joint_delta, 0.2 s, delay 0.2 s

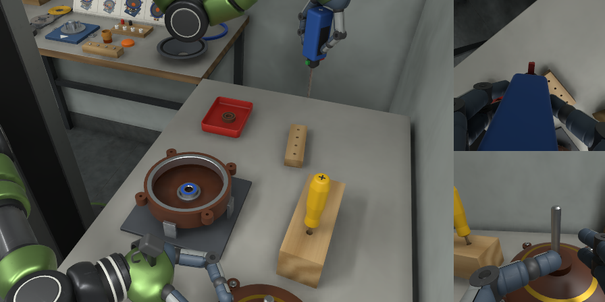R joints 34 -3 96 84 -89 8, 578 -299 124, 96 25 -14, 25 -97 0, 24, tips 0 20 125, 12 60 146, -12 61 147. L joints 13 26 105 34 -108 147, 582 273 209, -11 -4 -99, 76 -65 -5, 35, tips 0 24 143, 12 -28 146, -12 -28 146. Torso joints 612. Base. Camera 652 -562 597, -24 71 -66, 95 32 0

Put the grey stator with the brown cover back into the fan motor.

R485512484499515498505t500500500i500505500m500505500 L500501500500499501485t500462480i500537485m500537483
